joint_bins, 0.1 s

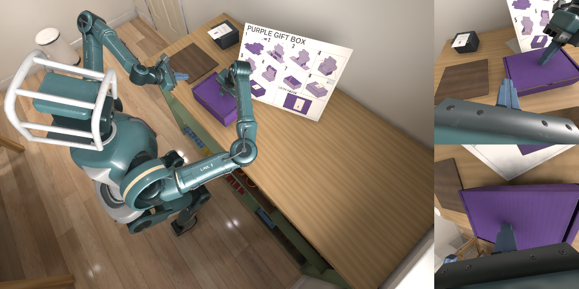R joints 91 22 -76 76 -70 86 43, 505 -12 928, -14 45 -88, 17 -86 -47, 0. L joints 133 43 -107 141 -115 78 77, 414 120 997, 80 -6 -60, -29 -91 -30, 0. Torso joints 253. Base. Camera 146 -550 1698, 21 41 -89, 77 -63 -11

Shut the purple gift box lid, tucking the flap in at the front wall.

128 128 128 128 128 128 128 1 127 142 123 125 121 117 100 0 128 128 128 128
